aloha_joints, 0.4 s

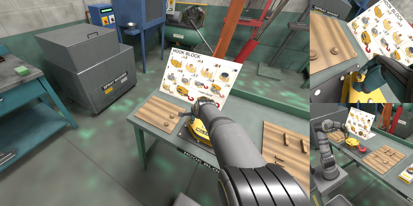R joints -74 20 -45 105 11 26 8, 468 269 61, -3 0 -100, 95 32 -2, 16, tips 13 20 104, 13 59 105, 5 37 60. Torso joints 482. Base. Camera 9 203 589, 61 38 -70, 53 -85 0
[-1.295, 0.353, -0.792, 1.830, 0.197, 0.457, 0.142, 0.19, 0.013, 0.020, 0.104, 0.013, 0.059, 0.105, 0.005, 0.037, 0.060, 0.482, 0.000, 0.000, 0.000]

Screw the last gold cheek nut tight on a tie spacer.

[-0.635, 0.355, -0.251, 1.721, 0.788, 0.697, -1.198, 0.19, 0.013, 0.020, 0.104, 0.013, 0.059, 0.105, 0.005, 0.037, 0.062, 0.484, 0.000, 0.000, 0.000]
